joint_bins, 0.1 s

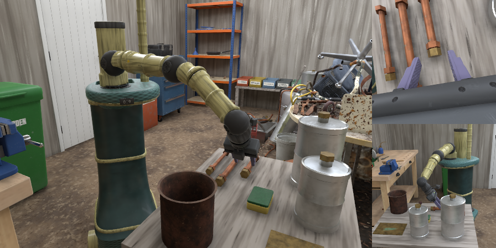R joints -34 85 -14 39 -129 -75 -126, 558 421 84, -40 41 -82, 70 71 1, 51. Torso joints 690. Camera 1297 -24 500, -91 27 -31, 29 96 0

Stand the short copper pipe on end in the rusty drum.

128 128 128 129 128 129 128 118 128
